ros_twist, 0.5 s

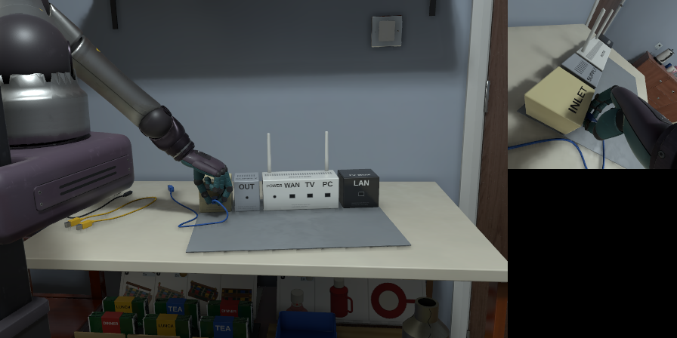R 587 -16 48, 10 0 -100, 34 -94 4, 11, tips 18 35 124, 24 62 126, 6 59 125, -10 41 60, -21 40 54. Base. Camera -450 -489 386, 92 32 -23, 33 -94 -3

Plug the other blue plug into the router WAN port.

twist: {linear: {x: -0.004, y: -0.002, z: 0.010}, angular: {x: 0.00, y: 0.00, z: 0.00}}
gripper: {position: 0.022}
thumb: {thumb_x: 0.000, thumb_y: -0.005, thumb_z: 0.000}
index: {index_x: -0.001, index_y: 0.004, index_z: -0.001}
middle: {middle_x: 0.000, middle_y: 0.003, middle_z: -0.001}
ring: {ring_x: 0.000, ring_y: -0.002, ring_z: 0.006}
little: {little_x: 0.001, little_y: 0.001, little_z: 0.004}
cmd_vel: {linear: {x: 0.000, y: 0.000}, angular: {z: 0.000}}
